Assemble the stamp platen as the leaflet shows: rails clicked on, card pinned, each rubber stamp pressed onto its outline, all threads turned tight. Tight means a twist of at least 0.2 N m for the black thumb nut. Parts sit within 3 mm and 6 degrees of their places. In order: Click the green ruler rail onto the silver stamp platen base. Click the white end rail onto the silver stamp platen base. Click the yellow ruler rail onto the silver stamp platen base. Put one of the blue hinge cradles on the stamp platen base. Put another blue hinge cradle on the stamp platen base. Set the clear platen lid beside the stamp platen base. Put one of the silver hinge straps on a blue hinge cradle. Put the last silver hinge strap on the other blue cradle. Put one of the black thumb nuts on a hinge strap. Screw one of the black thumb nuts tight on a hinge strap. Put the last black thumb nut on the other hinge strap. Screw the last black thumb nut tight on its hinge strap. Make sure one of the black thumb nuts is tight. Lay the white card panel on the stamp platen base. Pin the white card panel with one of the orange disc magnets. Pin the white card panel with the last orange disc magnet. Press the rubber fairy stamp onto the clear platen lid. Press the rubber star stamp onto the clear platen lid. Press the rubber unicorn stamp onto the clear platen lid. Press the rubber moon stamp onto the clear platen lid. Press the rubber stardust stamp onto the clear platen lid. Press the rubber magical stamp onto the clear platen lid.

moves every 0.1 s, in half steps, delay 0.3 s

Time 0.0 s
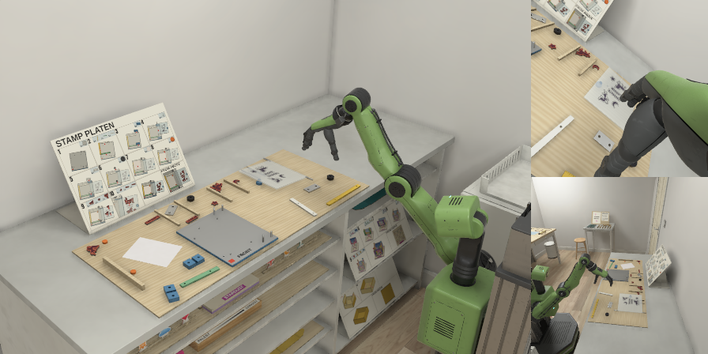C530 R546725684500600500422500563096t515488623i521606624m504606625r487607622e606733651

hold
Rm500498500
Ri498500500m500481499r500489501
Ri496500500m500456485r500458494
Ri495500500m502445462r502437467
Rm502460457r503451448
Ri498500500m502484470r502479458
Rm501496488r501497480
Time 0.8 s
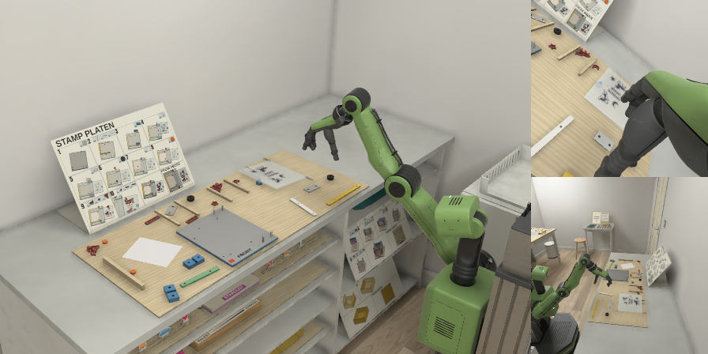C530 R546725684500600500422500563080t515488623i517606624m504560608r488561613e606733651

Rm500499494r500499493
Rm500500495r500500495
R500498500
R500494500e500494500
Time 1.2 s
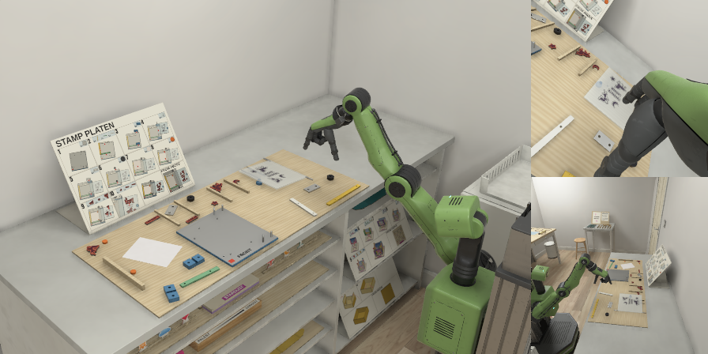C530 R546725684500600500422500563071t515488623i515605624m506543577r490539569e606733651

R500486500e499488502
R500480500e498482501
R500474500e500474500
R500466500e500468500
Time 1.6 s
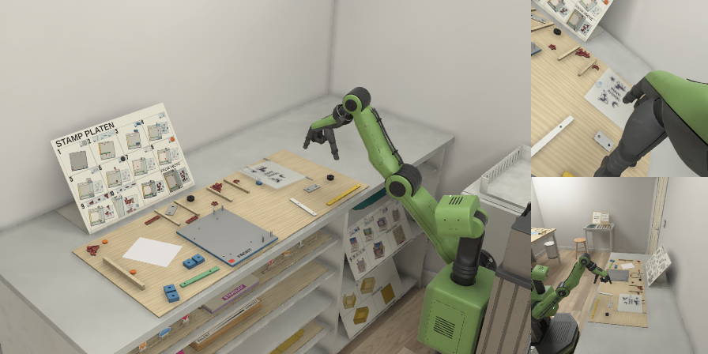C530 R546723684500600500422500563072t515488623i515606624m506544574r490540566e606732651

R500460500e500460500
R500456500e505450495
R498450501e515438487
R500444500e520430484
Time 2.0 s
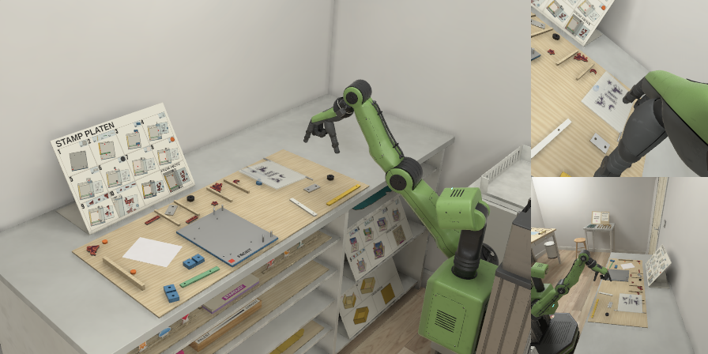C530 R546716684500600500422500563072t515488623i515606624m506544574r490540566e606725651

R499448498e510442491
R498452501e501454498
R496454501e502456499
R498454501e500458500
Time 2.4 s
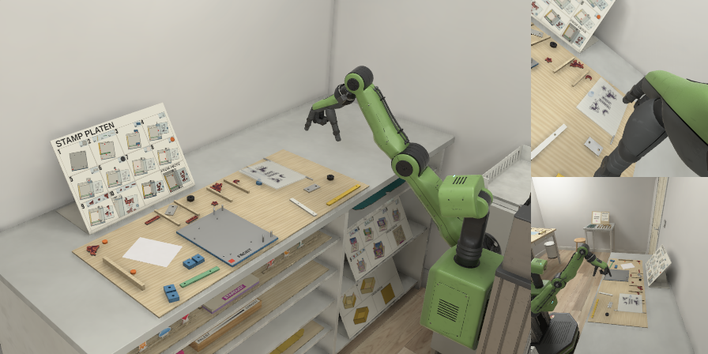C530 R546705684500600501422500563072t515488623i515606624m506544574r490540566e609711648

R500452500e502454499
R498454501e502454499
R500454500e500456500
R500454500e500456500
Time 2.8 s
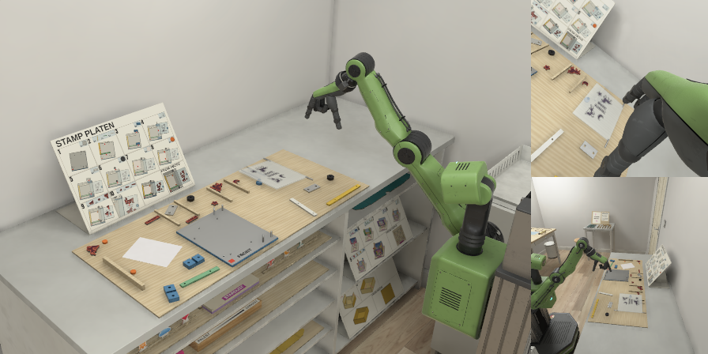C530 R546695684500600501422500563072t515488623i515606624m506544574r490540566e609701648

R498454501e502454499
R498452501e501454498
R500452500e501452498
R500454500e498458501
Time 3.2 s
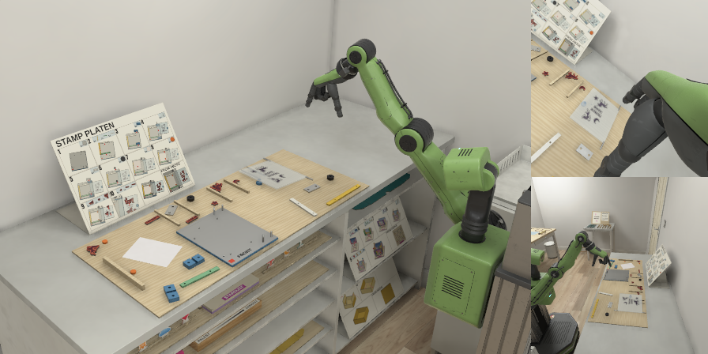C530 R546686684500600500422500563072t515488623i515606624m506544574r490540566e609691648

R500454500e498458501
R498454501e502454499
R498452501e503452497
R500452500e503452497
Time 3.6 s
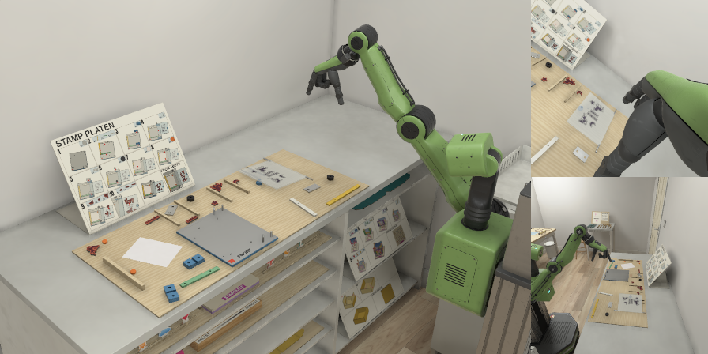C530 R546674684500600500422500563072t515488623i515606624m506544574r490540566e609682649

R500452500e501454498
R498456501e497460503
R498456501e497460503
R498452501e503452497
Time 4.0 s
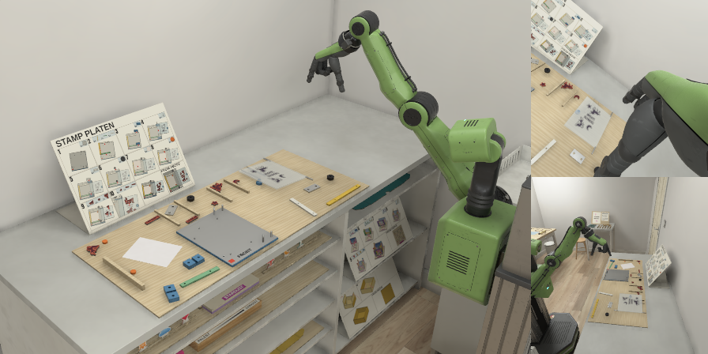C530 R546665684500600501422500563072t515488623i515606624m506544574r490540566e609671648

R500450500e503452497
R501452498e500456500
R498454501e500456500
R498454501e501454498
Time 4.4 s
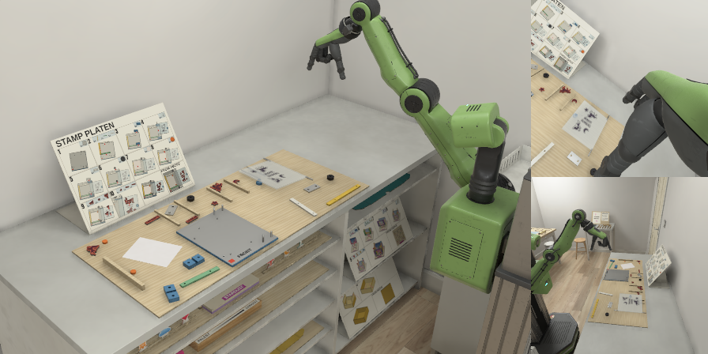C530 R546655684500600501422500563072t515488623i515606624m506544574r490540566e609661648

R500452500e501454498
R500454500e500456500
R498454501e500456500
R498456501e498458501
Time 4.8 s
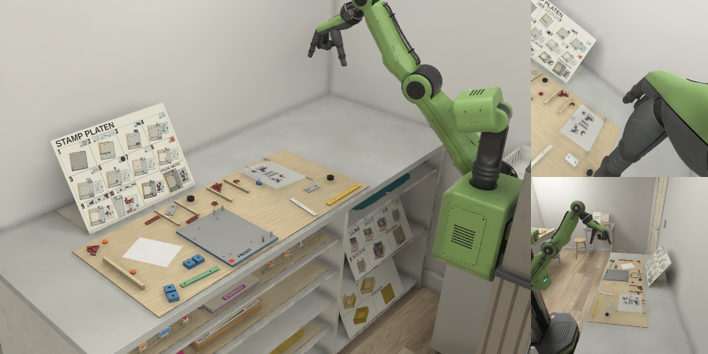C530 R546644684500600501422500563072t515488623i515606624m506544574r490540566e609651648

R500452500e502454499
R500452500e502454499
R500456500e495462504
R498464501e483478513
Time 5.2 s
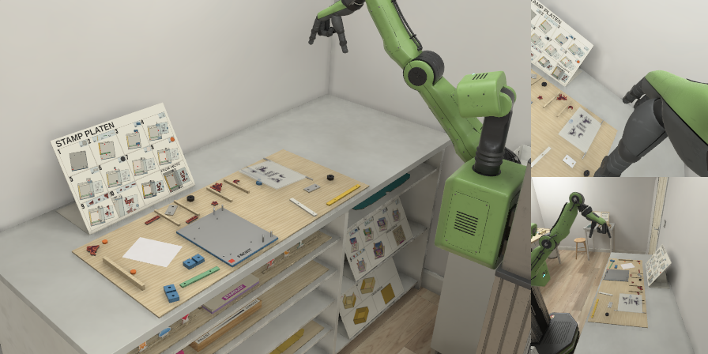C530 R546636684500600500422500563072t515488623i515606624m506544574r490540566e609641649

R498472501e481488516
R498478501e490486507
R500484500e498484501
R501488498e502490499
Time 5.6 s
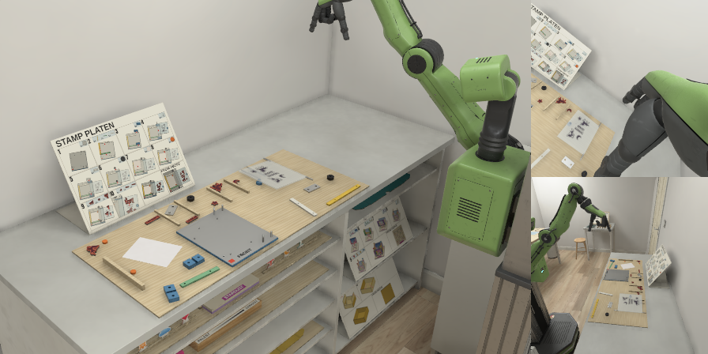C530 R546627684500600500422500563072t515488623i515606624m506544574r490540566e606636651

Re502496499
R500500500
hold
hold
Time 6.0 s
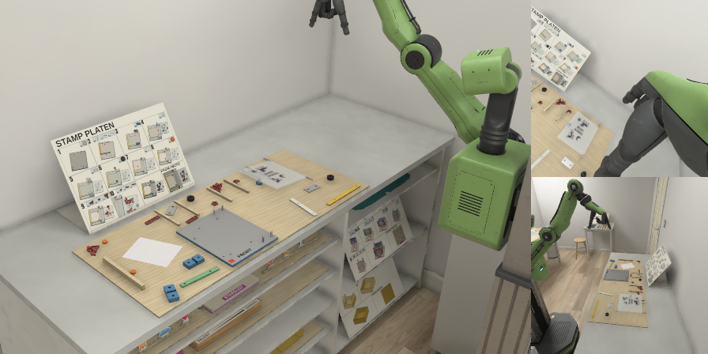C530 R546625684500600500422500563072t515488623i515606624m506544574r490540566e606633651

hold
R502496499
R500486500e502486499
R500470500e500470500
R500456500e505452496
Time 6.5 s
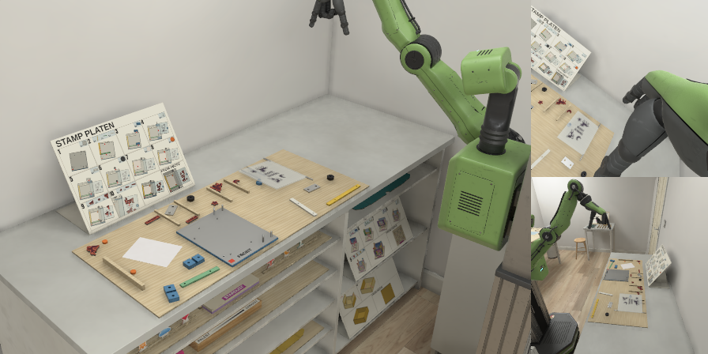C530 R546625684500600500422500563072t515488623i515606624m506544574r490540566e606633651

R499452498e509444493
R499454498e502456499
R500468500e491476507
R499486502e493492506
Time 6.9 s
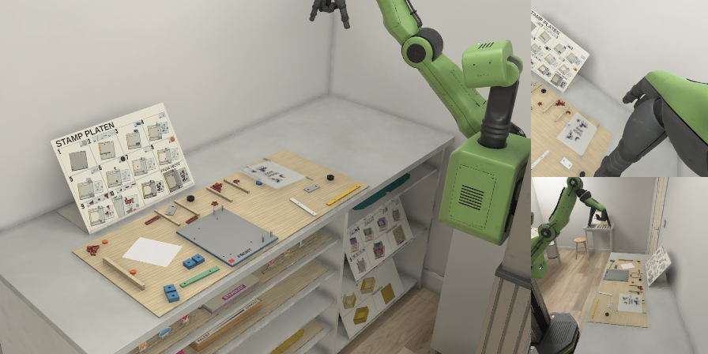C530 R546618684500600500422500563072t515488623i515606624m506544574r490540566e607624650

Re498500501
hold
hold
hold
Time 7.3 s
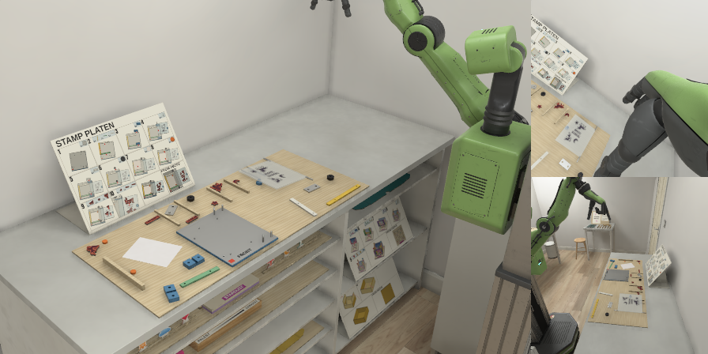C530 R546612684500600500422500563072t515488623i515606624m506544574r490540566e606621651

hold
B500500504
B500500510
R499500498 B500500518
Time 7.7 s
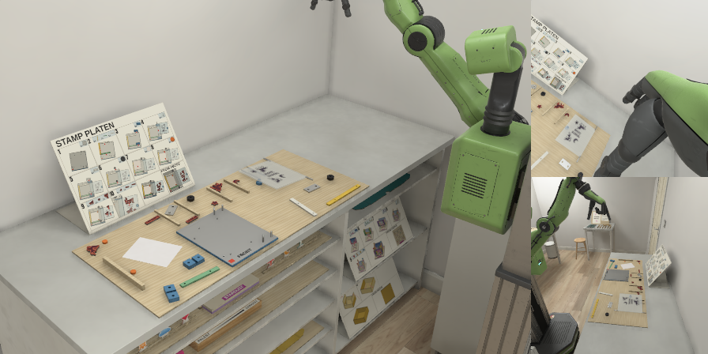C530 R546612684500600500422500563072t515488623i515606624m506544574r490540566e606621651

B500500525
R497500497 B500500532
B500500538
B500500544
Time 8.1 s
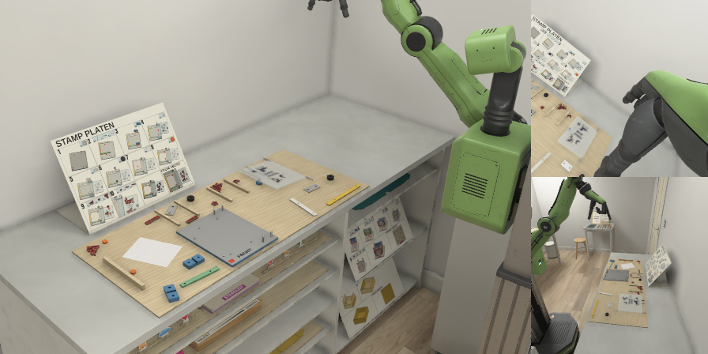C530 R542612681500600500420500560072t515488623i515606624m506544574r490540566e602621649

R499500498 B500500550
B500500556
R498500499 B500500561
B500500567
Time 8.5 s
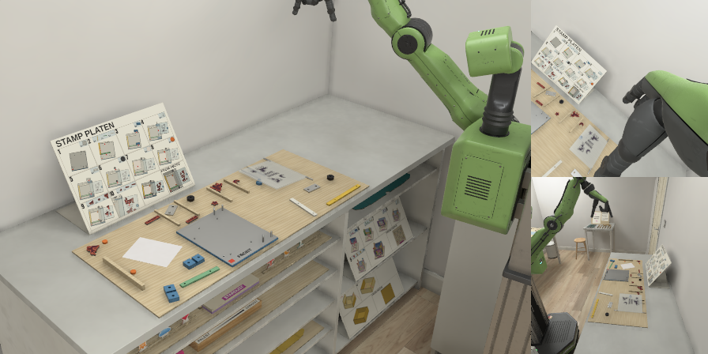C530 R530612667500600500413500550072t515488623i515606624m506544574r490540566e593621642

B500500570
B500500574
R501500498 B500500577
B500500580
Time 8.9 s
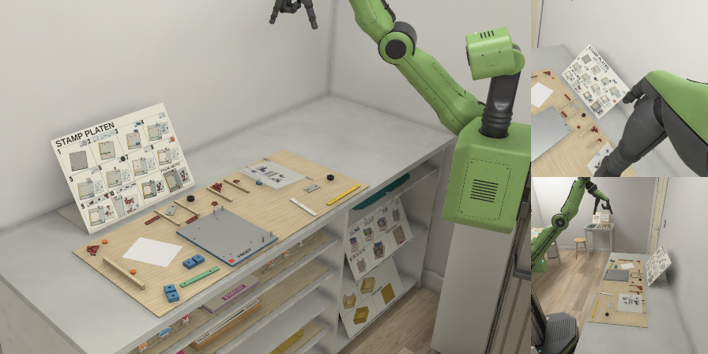C530 R514613643500600500405500532072t515488623i515606624m506544574r490540566e581621630

R499500498 B500500582
B500500583
B500500584
B500500585
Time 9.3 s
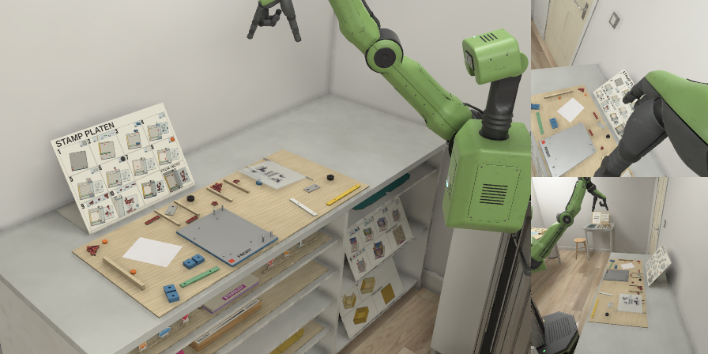C530 R502613609500600500400500509072t515488623i515606624m506544574r490540566e569621612

B500500584
B500500583
B500500582
B500500579
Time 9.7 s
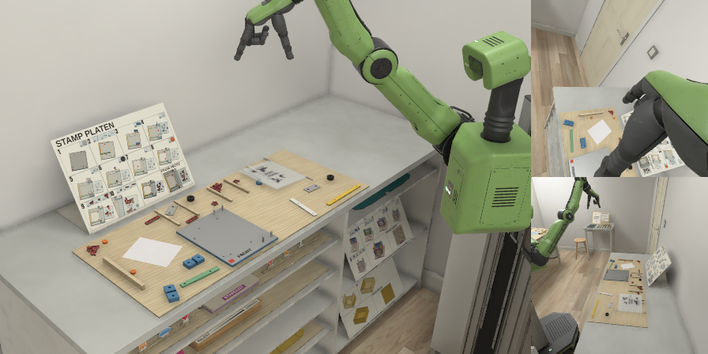C530 R498613571500600500401500484072t515488623i515606624m506544574r490540566e563621591

B500500577
B500500573
B500500568
B500500564
